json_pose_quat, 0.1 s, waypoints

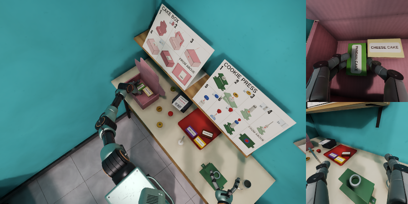R 470 -170 1033, 81 47 -35, 50 -87 0, 126, tips 0 -75 146, 12 74 147, -12 74 147. L 547 667 848, 58 9 -81, -7 -98 -16, 44, tips 0 31 146, 12 -25 146, -12 -33 147. Base. Camera 91 46 2238, 30 30 -91, 74 -68 2
{"right": {"position": [0.470, -0.170, 1.033], "rotation": [0.149, -0.792, -0.212, -0.553], "gripper": 0.126, "thumb": [0.000, -0.075, 0.146], "index": [0.012, 0.074, 0.147], "middle": [-0.012, 0.074, 0.147]}, "left": {"position": [0.547, 0.667, 0.848], "rotation": [0.067, -0.949, 0.061, -0.303], "gripper": 0.044, "thumb": [0.000, 0.031, 0.146], "index": [0.012, -0.025, 0.146], "middle": [-0.012, -0.033, 0.147]}, "base": [0.000, 0.000, 0.000]}

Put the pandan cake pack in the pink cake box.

{"left": {"position": [0.547, 0.666, 0.848], "rotation": [0.068, -0.948, 0.064, -0.304], "gripper": 0.049, "thumb": [0.000, 0.035, 0.146], "index": [0.012, -0.030, 0.146], "middle": [-0.012, -0.036, 0.148]}, "base": [0.000, 0.001, 0.000]}
